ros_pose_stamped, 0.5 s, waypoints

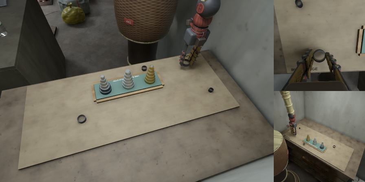R 251 385 68, 0 1 -100, 73 -68 0, 40. Camera 887 446 635, -50 -27 -83, -51 86 3
pose: {position: {x: 0.2512, y: 0.3853, z: 0.0681}, orientation: {x: -0.917, y: -0.398, z: -0.003, w: 0.003}}
gripper: {position: 0.0402}

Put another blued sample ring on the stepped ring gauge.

pose: {position: {x: 0.3184, y: 0.3340, z: 0.1494}, orientation: {x: -0.916, y: -0.400, z: -0.003, w: -0.001}}
gripper: {position: 0.0311}
